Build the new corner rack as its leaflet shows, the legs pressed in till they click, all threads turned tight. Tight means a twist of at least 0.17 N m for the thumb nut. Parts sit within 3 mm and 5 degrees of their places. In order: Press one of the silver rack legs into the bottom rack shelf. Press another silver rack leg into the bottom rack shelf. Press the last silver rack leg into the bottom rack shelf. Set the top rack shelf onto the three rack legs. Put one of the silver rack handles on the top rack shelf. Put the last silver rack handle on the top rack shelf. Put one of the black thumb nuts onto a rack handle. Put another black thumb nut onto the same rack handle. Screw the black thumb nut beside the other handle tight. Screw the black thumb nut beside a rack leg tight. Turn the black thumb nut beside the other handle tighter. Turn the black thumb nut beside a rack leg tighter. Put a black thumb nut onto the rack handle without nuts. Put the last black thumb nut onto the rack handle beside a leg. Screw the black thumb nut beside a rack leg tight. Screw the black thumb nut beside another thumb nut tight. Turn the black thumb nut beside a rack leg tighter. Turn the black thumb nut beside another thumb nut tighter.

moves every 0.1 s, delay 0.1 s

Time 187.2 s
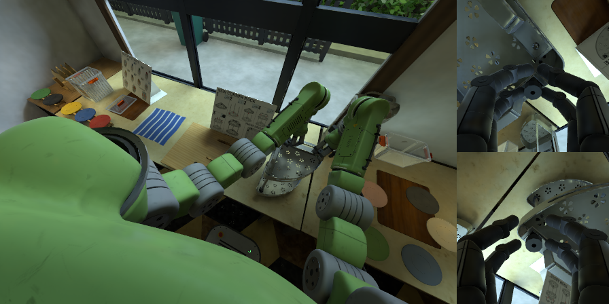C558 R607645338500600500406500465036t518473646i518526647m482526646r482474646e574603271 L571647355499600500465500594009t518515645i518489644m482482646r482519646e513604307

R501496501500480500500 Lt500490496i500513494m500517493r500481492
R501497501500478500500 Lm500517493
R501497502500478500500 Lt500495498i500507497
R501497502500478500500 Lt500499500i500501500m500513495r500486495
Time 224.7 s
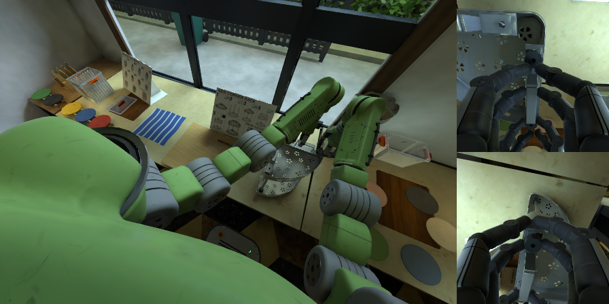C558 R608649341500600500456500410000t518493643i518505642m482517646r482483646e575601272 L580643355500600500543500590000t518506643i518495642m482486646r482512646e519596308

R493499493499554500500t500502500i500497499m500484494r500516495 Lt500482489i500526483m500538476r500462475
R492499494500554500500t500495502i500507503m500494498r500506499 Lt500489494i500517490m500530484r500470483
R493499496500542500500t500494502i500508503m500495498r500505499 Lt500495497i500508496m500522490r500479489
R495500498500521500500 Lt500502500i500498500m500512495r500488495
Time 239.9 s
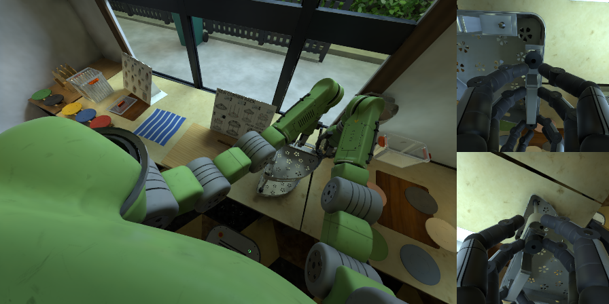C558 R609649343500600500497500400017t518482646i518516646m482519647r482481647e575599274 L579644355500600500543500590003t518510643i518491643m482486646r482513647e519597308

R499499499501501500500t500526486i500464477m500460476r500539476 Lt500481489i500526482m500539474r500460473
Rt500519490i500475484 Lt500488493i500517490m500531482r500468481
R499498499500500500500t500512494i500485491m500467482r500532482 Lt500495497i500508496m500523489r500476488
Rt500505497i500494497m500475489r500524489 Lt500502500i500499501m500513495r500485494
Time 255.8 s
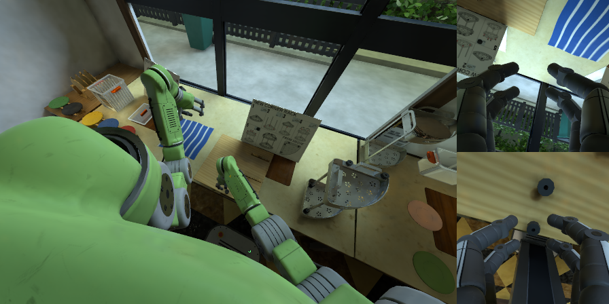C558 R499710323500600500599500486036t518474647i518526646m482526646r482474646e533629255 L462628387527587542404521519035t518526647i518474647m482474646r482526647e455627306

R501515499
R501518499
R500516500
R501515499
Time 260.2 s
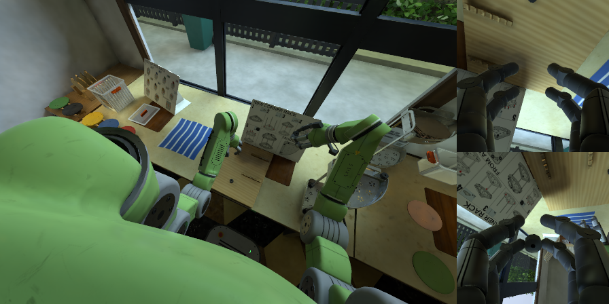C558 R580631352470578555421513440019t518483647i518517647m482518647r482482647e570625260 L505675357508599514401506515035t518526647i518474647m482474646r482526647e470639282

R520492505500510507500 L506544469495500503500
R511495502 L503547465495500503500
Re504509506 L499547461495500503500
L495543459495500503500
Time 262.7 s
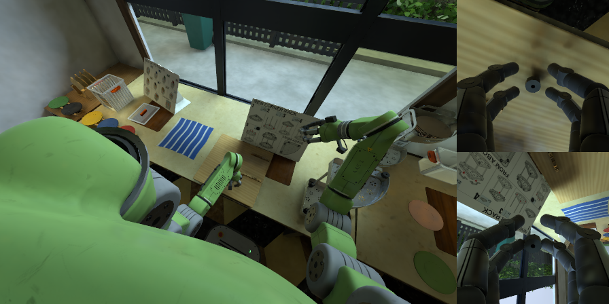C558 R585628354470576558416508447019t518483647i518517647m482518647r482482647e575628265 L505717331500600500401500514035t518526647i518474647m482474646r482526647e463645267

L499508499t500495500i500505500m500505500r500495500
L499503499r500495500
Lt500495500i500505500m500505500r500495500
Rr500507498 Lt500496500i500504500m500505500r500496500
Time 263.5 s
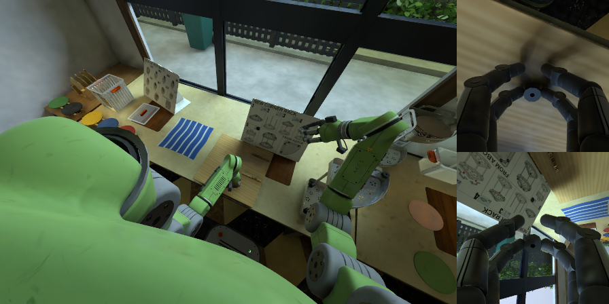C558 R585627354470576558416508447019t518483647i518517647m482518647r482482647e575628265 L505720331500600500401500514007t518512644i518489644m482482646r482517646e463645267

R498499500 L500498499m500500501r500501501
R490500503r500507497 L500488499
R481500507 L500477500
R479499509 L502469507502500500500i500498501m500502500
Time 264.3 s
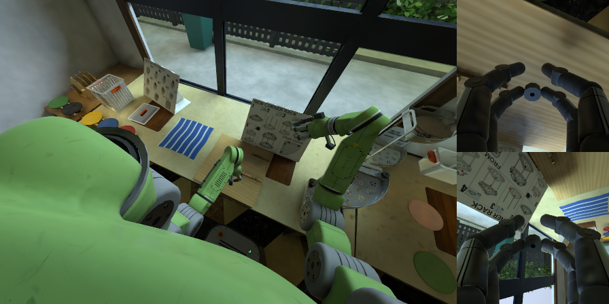C558 R576628358470576558416508447019t518483647i518517647m482518647r482482646e571628267 L506700337500600506401500512020t518518646i518482647m482481647r482519647e464642268

L496448519509497501500r500498499
L496448520509496501500
L496449520509496501500r500497499
L495449521509496501500m500503499
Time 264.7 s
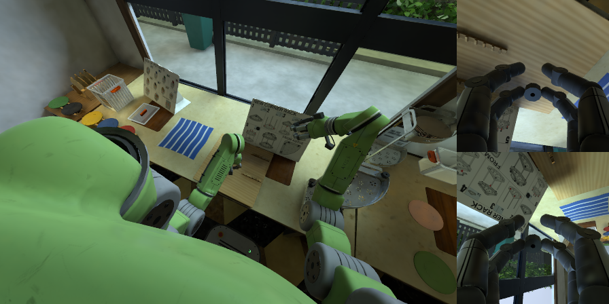C558 R576628358470576558416508447019t518483647i518517647m482518647r482482646e570628267 L504677346499598520400498507020t518518646i518482647m482482647r482519647e466639272

L495449522509496501500
Rm500493497 L494452525508497501500r500497499
L492455529509497501500r500496499
L490458532509496501500
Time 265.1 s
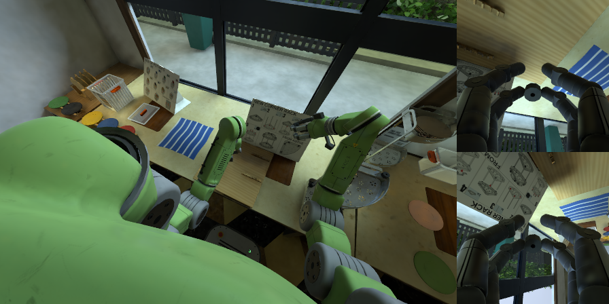C558 R576628358470576558416508447019t518483647i518517647m482518646r482482646e571628267 L502656357497595532400496501020t518518646i518482647m482482647r482519647e470633280

L487461534509496500500
Rr500508498 L483464536509497500500
Rm500493498 L480468538510497500500
L478471542510497500500r500496499
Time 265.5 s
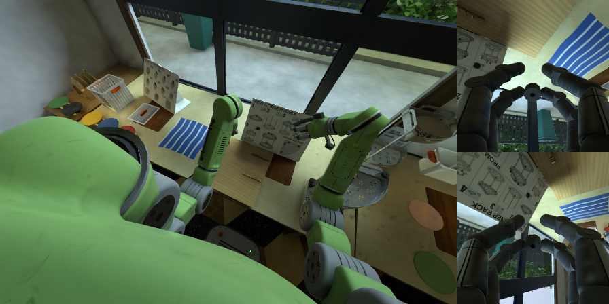C558 R576628358470576558416508447019t518483647i518517647m482518646r482482646e570628266 L495640373495590544400496496020t518518646i518482647m482482647r482519646e473629290

Rr500508498 L475474542510497500500m500504499
L470475532510497500500r500495499
L466477518510497500500
Rm500493498 L466479507509497499500
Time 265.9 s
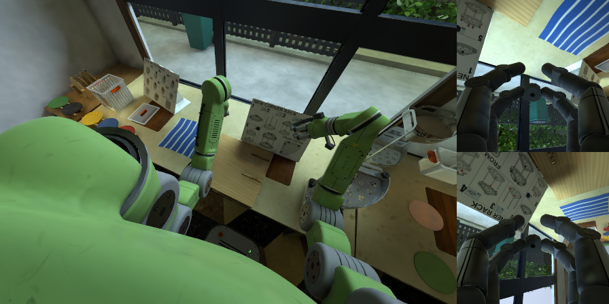C558 R576628358470576558416508447019t518483647i518517647m482518646r482482647e570628266 L484629389493583555400498491020t518518646i518482647m482482647r482518647e471627298

L470480501509497499500
L478484504507498500500
L486489509505498500500
Rm500493499 L494494507
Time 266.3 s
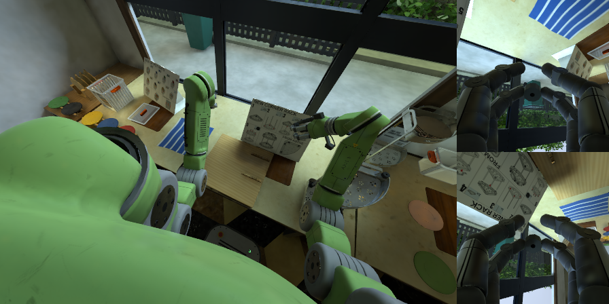C558 R576627358470576558416508447019t518483647i518517647m482518646r482482647e571628267 L472621393492576564401500487020t518518646i518482647m482482647r482518647e468628300

L499498502
Lm500505499r500495499
Rm500492498
hold
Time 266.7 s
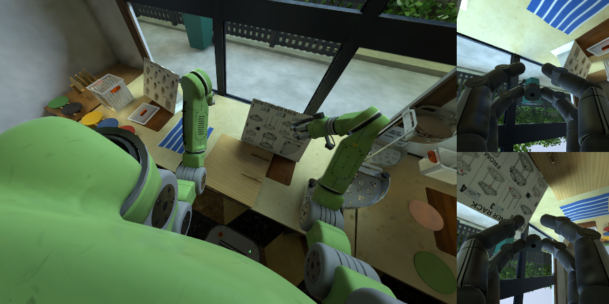C558 R576628358470576558416508447019t518483647i518517647m482519647r482483647e570628266 L471620394491575565401500486020t518518646i518482647m482482647r482518647e468627299

Rm500492497r500507498 Lm500505498
hold
L501499498
Rm500492497
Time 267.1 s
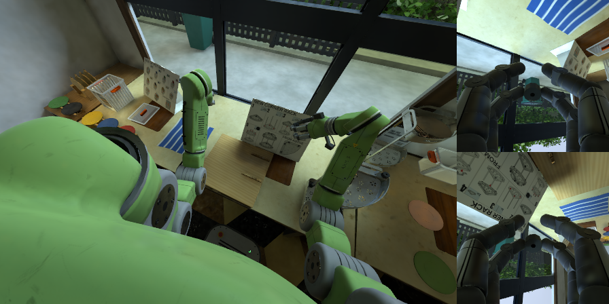C558 R576628358470576558416508447019t518483647i518517647m482518647r482482647e571628266 L471620394491575565401500486020t518518646i518482647m482482647r482518647e468627299

hold
hold
Rr500507497
B499497502
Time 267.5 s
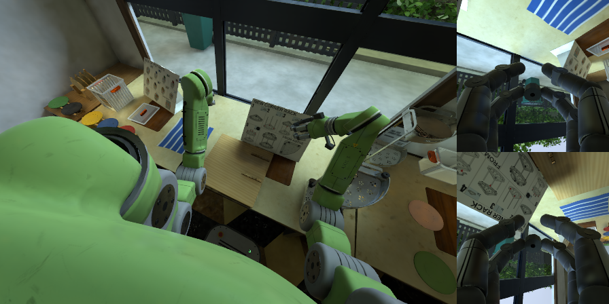C558 R576628358470576558416508447019t518483647i518517647m482518647r482482647e571628266 L471620394491575565401500486020t518518646i518482647m482482647r482518647e468627299

Lm500505498r500494498 B498490506
B496483510
B494476513
B492469516
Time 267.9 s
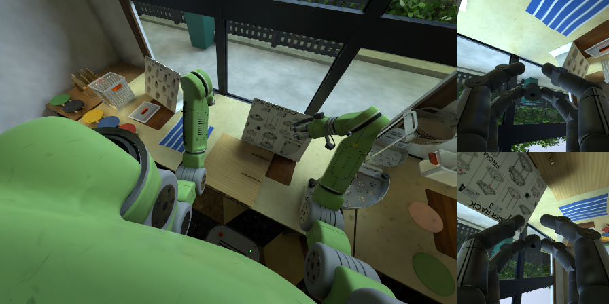C558 R577628357470576558416508447019t518483647i518517647m482518647r482482646e573628264 L472620393491576565401501486020t518518646i518482647m482482646r482518647e470627297

L502497496m500506499 B491462520
B490457524
B489452527
Rr500508498 B487447529
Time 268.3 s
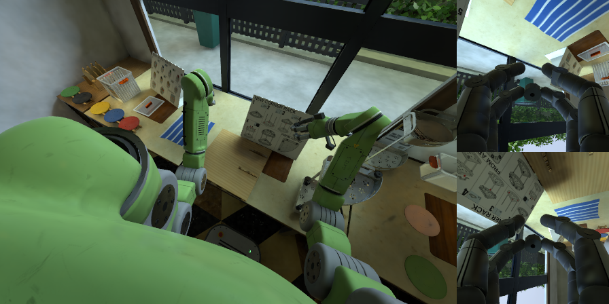C558 R577628358470576558416508447019t518483647i518517647m482518647r482482646e573628265 L472620393491575565401500486020t518518646i518482647m482482647r482518647e470627297

Lr500494498 B486443531
B486440533
Rm500493497 B486436535
B486434536
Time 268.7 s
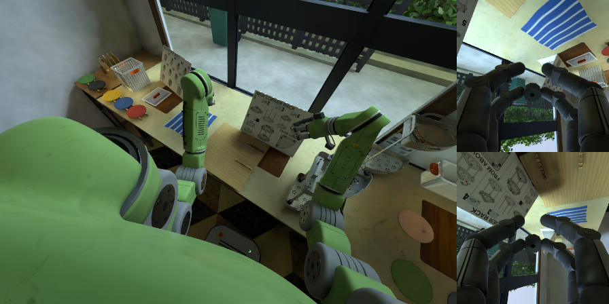C558 R577628358470576558416508447019t518483647i518517647m482518647r482482647e574628265 L472620394491575565401500486020t518518646i518482647m482482647r482518647e470627296

B485433537
B485433537
Rr500508497 Lm500507498r500494497 B485433537
B485434537
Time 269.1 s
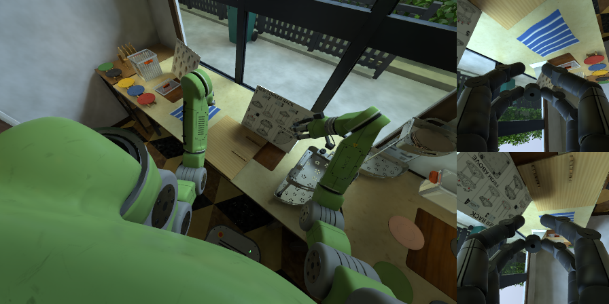C558 R576628358470576558416508447019t518483647i518517647m482518646r482482647e573628265 L471620394491575565401500486020t518518646i518482647m482482647r482518647e470627297

B485435536
B486438534
Lm500507497 B487441532
B488445530
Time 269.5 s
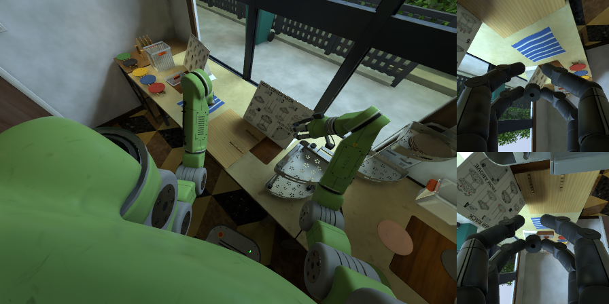C558 R576628358470576558416508447019t518483647i518517647m482518646r482482646e572628266 L471620394491575565401500486020t518518646i518482647m482482647r482518646e469628298

Rm500492498 Lr500494499 B488450528
B489455525
B491461521
Lm500506498 B492467518
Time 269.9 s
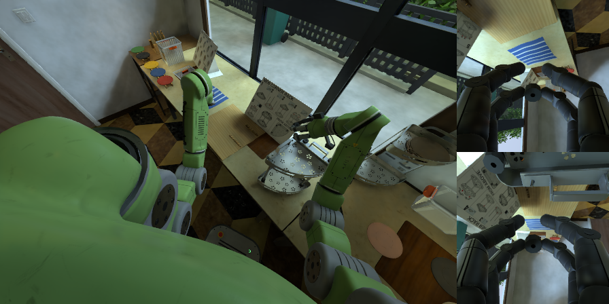C558 R576628358470576558416508447019t518483647i518517647m482518646r482482646e571628266 L471620394491575565401500486020t518518646i518482647m482483646r482519647e468627299

R498499500 B493473515
B495480511
Rr500507498 B497487507
Lm500506499r500493498
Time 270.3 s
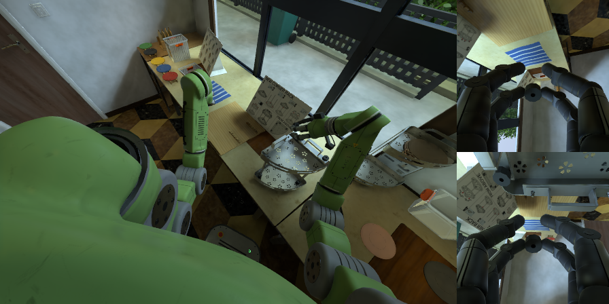C558 R576628358470576558416508447019t518483647i518517647m482518647r482482646e570628267 L471620394491575565401500486020t518518646i518482647m482483646r482519647e467628300

hold
L497501501500500500500
Lr500493498
hold
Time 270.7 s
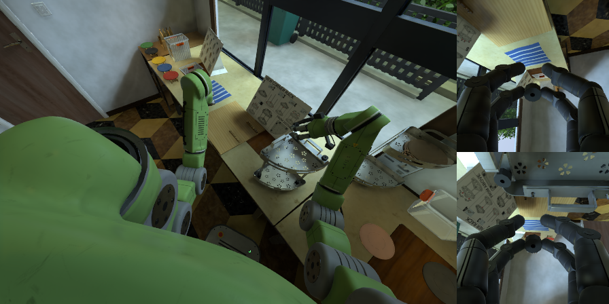C558 R576628358470576558416508447019t518483647i518517647m482518647r482482646e571628266 L471620394491575565401500486020t518518646i518482647m482482647r482518647e468628299

hold
Rm500491498
Lr500493498
L500499499
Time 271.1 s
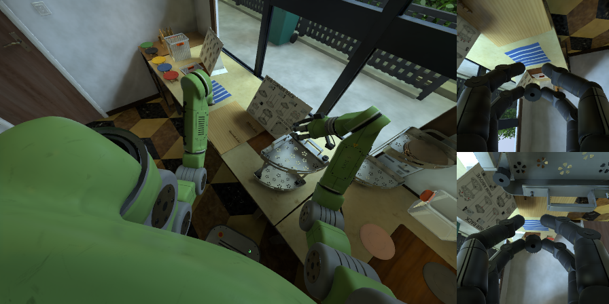C558 R576627358470576558416508447019t518483647i518517647m482518647r482482647e570628267 L471620394491575565401500486020t518518646i518482647m482482647r482518647e468628299

hold
Lm500506498
hold
Rm500492497
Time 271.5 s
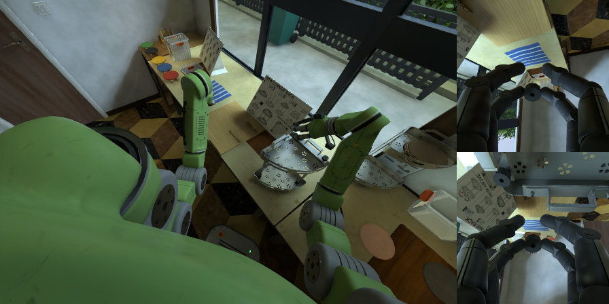C558 R576628358470576558416508447019t518483647i518517647m482518647r482482647e571628266 L471620394491575565401500486020t518518646i518482647m482482647r482518647e468627299

R500499498500499499500 L503499496
R500499500501494496500 L511501491497501500500r500492498
R500500501501489491500 L522502487495503499500m500507497
R500501502501485487500m500492497r500508498 L535504489492504499500
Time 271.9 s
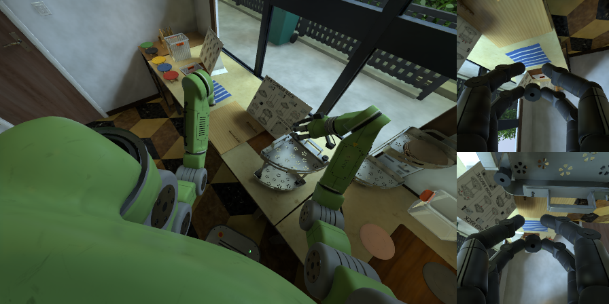C558 R576627358470577557420512442019t518483647i518517647m482518647r482482647e571627268 L475620392492577563401500487020t518518646i518482647m482482647r482518647e469627299

R499501503501481485500 L544505491490504499500
R499500504501479483500 L548505486490505499500
R499500504501479482500 L548505478490505498500
R498500503502478483500 L546505468489506498500
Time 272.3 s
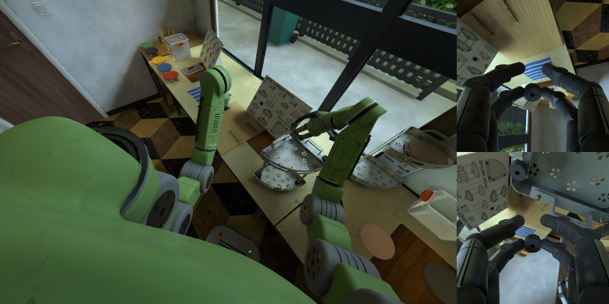C558 R576629360474583549444529422019t518483647i518517647m482517647r482482647e570623272 L494623386497585552400500494020t518518646i518482647m482482646r482518647e476622300

R498499502502478483500e499496505 L542505461489506498500e510485487
R499500502501478483500m500493497r500509497 L540505459489505498500
R498500503500477484500 L540506459489505498500m500507498
R499501504499476485500 L540506461489506499500r500493497
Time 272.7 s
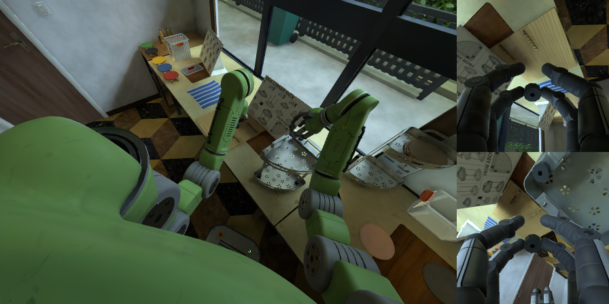C558 R576629362480588543482540410019t518483647i518517647m482517646r482482647e569620276 L512626370502592538400502501020t518518646i518482647m482482646r482518647e481617294

R500500505499475486500 L539506462489506499500
R499500504499475486500 L539506464489505498500
R498500503499476486500r500509497 L540506465488505498500
R498500503499476486500e497494505 L539505466489505498500e511479496
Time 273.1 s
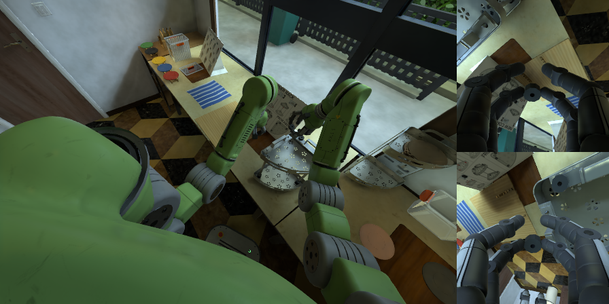C558 R575630363484592535524538410019t518483647i518517647m482518646r482482647e567614280 L530630353506597523400504509020t518518646i518482647m482482646r482518646e485610290

R498500503499475487500m500493498 L536506470490505499500
R498500503498475488500 L528510478490504500500r500493498
R499501504497475489500e498493505 L518514486491502502500e512492506
R499501505496474490500e499496508 L508518494492501505500e508491506
